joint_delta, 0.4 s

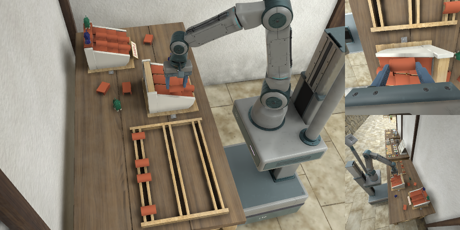R joints 30 8 11 115 0 55 73, 451 -141 151, 5 0 -100, 100 -5 5, 62. Torso joints 409. Base. Camera 690 794 1169, -14 -60 -79, -97 23 1

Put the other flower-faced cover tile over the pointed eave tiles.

R583502442517520479348489 B500500500
